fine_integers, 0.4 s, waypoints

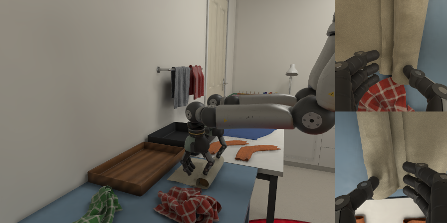R 547 -119 58, 0 14 -99, 100 0 0, 38, tips 0 -29 145, 23 27 146, 0 27 147, -23 27 147. L 550 65 57, -1 -13 -99, -100 0 1, 38, tips 0 29 145, 23 -27 146, 0 -27 146, -23 -27 147. Camera 283 869 448, 43 -88 -19, -90 -44 0
54678,-11868,5822,-21424,-21505,-1560,3828,0,-2872,14482,2303,2676,14633,0,2725,14651,-2303,2651,14673,55018,6468,5745,21493,-21503,1348,3836,0,2861,14482,2303,-2725,14646,0,-2745,14641,-2303,-2674,14696

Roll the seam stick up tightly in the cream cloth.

53369,-11934,5738,-21419,-21492,-1532,3851,0,-2864,14487,2303,2669,14629,0,2805,14623,-2303,2687,14681,53700,6435,5688,21482,-21501,1333,3887,0,2880,14492,2303,-2716,14629,0,-2755,14634,-2303,-2710,14704
